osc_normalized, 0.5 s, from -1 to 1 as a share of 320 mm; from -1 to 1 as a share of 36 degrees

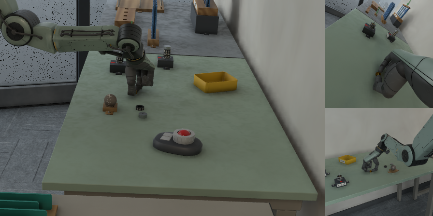R 681 -203 747, 0 0 -100, 66 75 0, 3, tips 23 40 129, 24 71 130, 8 53 83, -13 49 74. Camera 83 -1817 1416, 37 85 -38, 93 -37 6

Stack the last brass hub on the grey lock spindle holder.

[-0.003, 0.001, 0.024, 0.000, 0.000, 0.000, 1.00, 0.000, 0.000, 0.000, 0.000, 0.000, 0.000, 0.000, 0.004, -0.017, 0.000, 0.006, -0.015]
